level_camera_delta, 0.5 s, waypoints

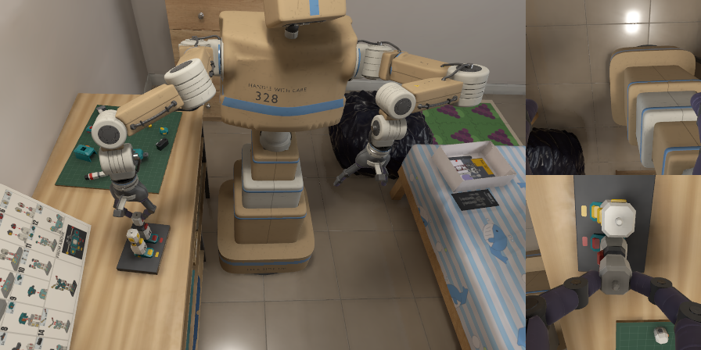R -296 841 492, -3 100 -3, -100 -3 9, 19, tips 0 -17 145, 0 19 146. L 356 817 619, 0 100 0, -100 0 -6, 126, tips 0 75 146, 0 -74 147. Base. Camera 1784, 5 79 61, 100 -7 0

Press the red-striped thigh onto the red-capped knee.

R500510500501500500485t500539474i500444451 L500500500500500500500 B500500500
